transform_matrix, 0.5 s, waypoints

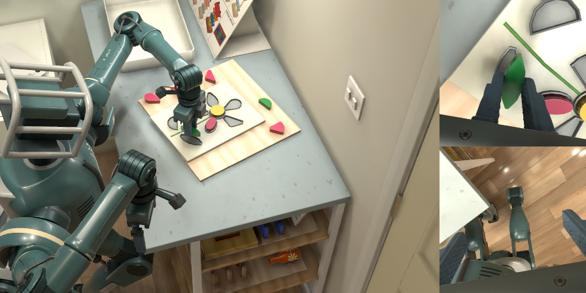R 312 -164 1113, 0 0 -100, 0 -100 0, 110. L 339 303 921, -1 0 -100, 34 94 0, 22. Base. Camera 564 -924 2321, -7 64 -77, 99 11 0
right matrix: 1.000 0.000 -0.001 0.312 0.000 -1.000 0.001 -0.164 -0.001 -0.001 -1.000 1.113; gripper: 0.110
left matrix: -0.940 0.341 -0.007 0.339 0.341 0.940 0.002 0.303 0.007 -0.001 -1.000 0.921; gripper: 0.022
base: 0.000 0.000 0.000

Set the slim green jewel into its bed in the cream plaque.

right matrix: 1.000 0.000 0.000 0.311 0.000 -1.000 0.001 -0.164 0.000 -0.001 -1.000 1.113
left matrix: -0.934 0.357 -0.002 0.338 0.357 0.934 -0.003 0.295 0.000 -0.003 -1.000 0.914; gripper: 0.000
